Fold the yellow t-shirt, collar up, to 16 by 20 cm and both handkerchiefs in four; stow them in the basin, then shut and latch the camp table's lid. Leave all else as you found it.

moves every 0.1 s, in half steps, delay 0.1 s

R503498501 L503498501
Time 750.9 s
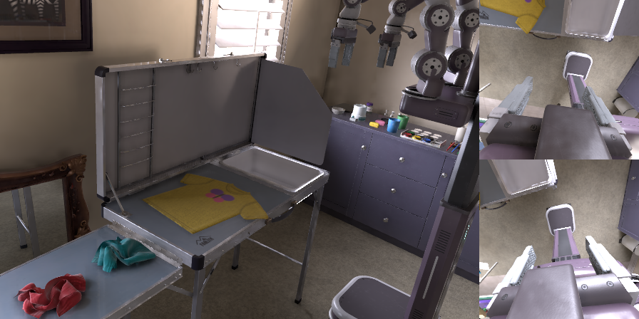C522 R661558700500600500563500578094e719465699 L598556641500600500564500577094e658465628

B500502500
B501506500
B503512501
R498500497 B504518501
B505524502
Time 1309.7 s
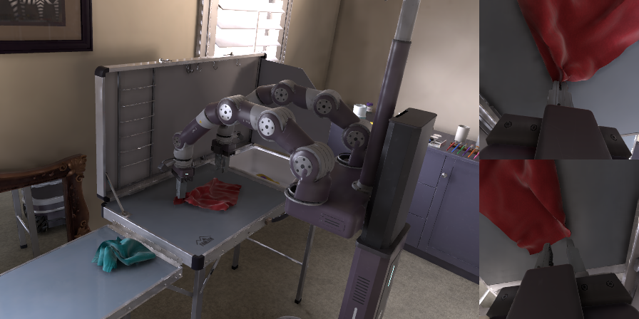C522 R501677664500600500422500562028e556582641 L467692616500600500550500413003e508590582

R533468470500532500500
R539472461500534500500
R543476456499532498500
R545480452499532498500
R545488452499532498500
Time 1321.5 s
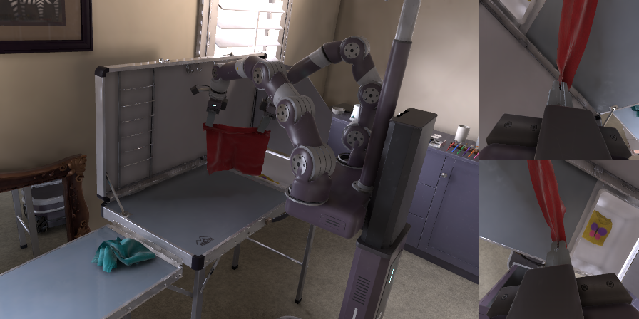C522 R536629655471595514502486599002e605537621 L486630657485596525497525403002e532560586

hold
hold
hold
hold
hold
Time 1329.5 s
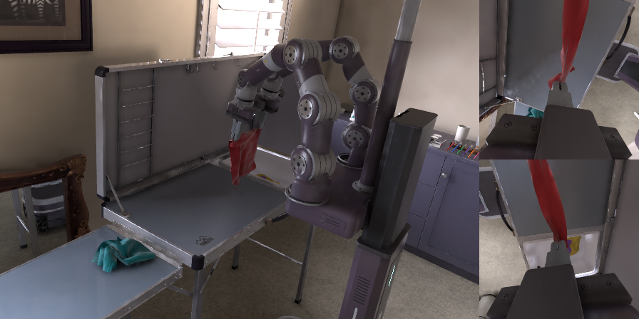C522 R534627660486599508412484544002e596539627 L514628619490598515589516456002e553538558

R492498510504476499500 L528500495503476493500
R492500510504476499500 L530498498504476495500
R491500511504476499500 L533498499504476495500
R492498510506476498500 L534498501504476495500
R491498508507476500500 L534500503504476495500
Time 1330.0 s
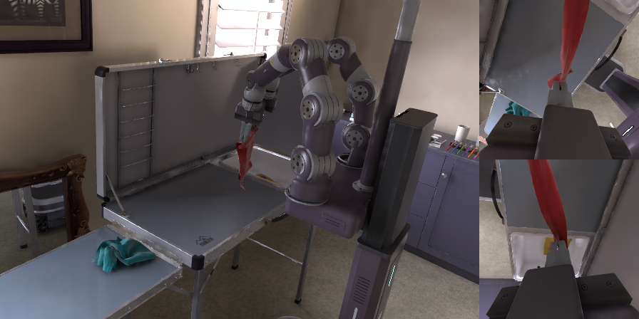C522 R532627664485598509404484522002e594540628 L522628618491598516597513479002e556537556

R491498508506474501500 L534500503505476494500
R491500508504476499500 L535500505505476494500
R491500508504476499500 L536502507503476493500
R493500507504476499500 L535500508503478493500
R495500506506476498500 L535500508505478494500
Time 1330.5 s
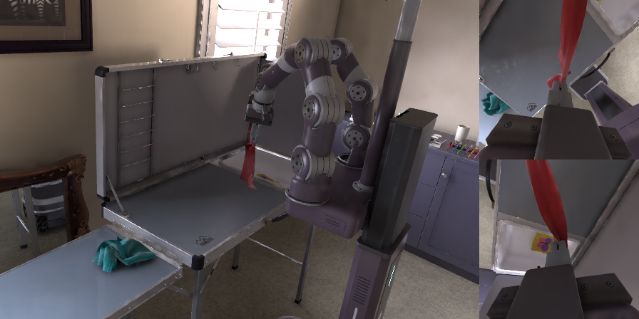C522 R529627666484598510401484498002e592541630 L531629620492598518600508502002e559536555

R495500503506476498500 L535500508505476494500
R494500502504476499500 L535500508505476494500
R494500502504476499500 L533500509505476494500
R495502503506476501500 L531502510505476494500
R496504501507476500500 L532504512504478492500
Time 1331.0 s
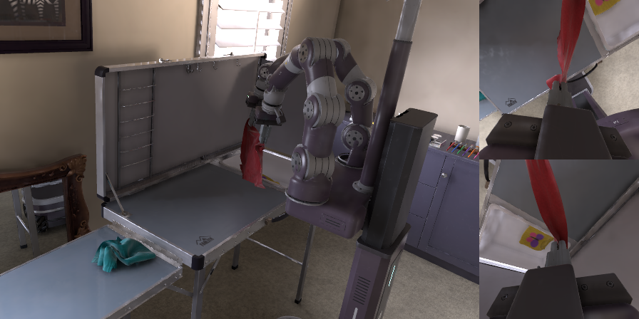C522 R527628668483598511404486475002e591542631 L540629623493598521597502525002e562536555

R494504499507476500500 L533506513504478492500
R493504497506476501500 L533506513504476492500
R495504496504478499500 L533506513504478492500
R498504497504482499500 L527504511504482495500
R498502497504486499500 L520502508504486495500
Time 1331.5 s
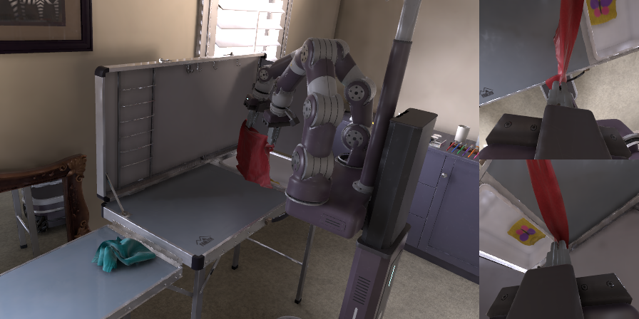C522 R525629668481597512412488454002e590543631 L548631627495597523589495545002e563537557

R498500497503492501500 L511500505
L504500499502498499500
hold
L502498499
R503498498
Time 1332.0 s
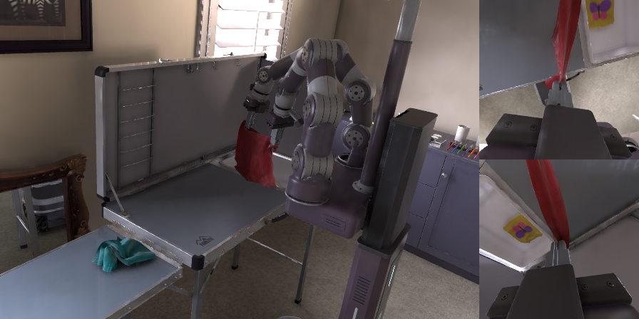C522 R525630668480597513414489450002e590543631 L550632628495597524587492549002e563537557

hold
hold
hold
hold
hold
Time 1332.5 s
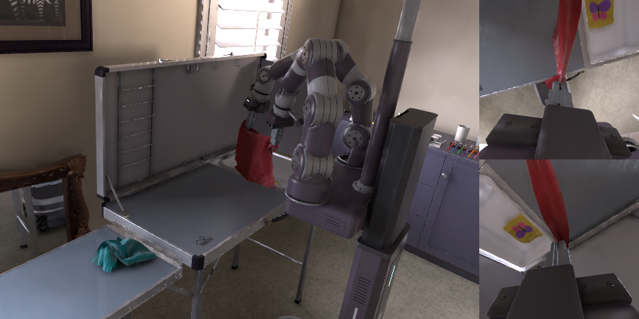C522 R525630668480597513414489450002e590543631 L550632628495597524587492549002e563537557

hold
hold
hold
hold
hold
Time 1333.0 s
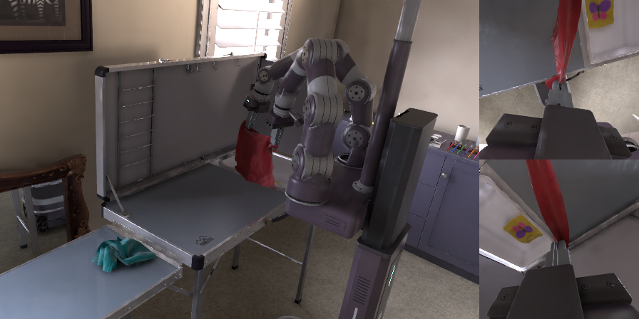C522 R525630668480597513414489450002e590543631 L550632628495597524587492549002e563537557

hold
R496510501499498498500 L496510498498500501500
R490524500 L491522497
R482532498496500498500 L481530496496500501500
R475534495496500498500 L474534491494500499500
R468530488497500499500 L468528485496500501500
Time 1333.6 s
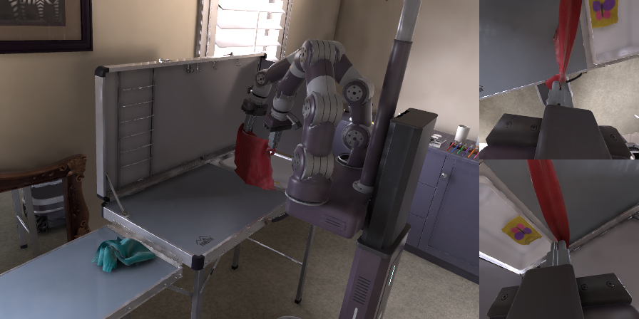C522 R522635668482598510414489450002e584547634 L547637628495598521587494549002e561539561

R465520481498500501500 L464520479
R462514473 L462514473499500503500
R460514470498500501500 L460514470499498506500
R458516471 L458516471498498504500
R459518475497498499500 L460520474497500502500
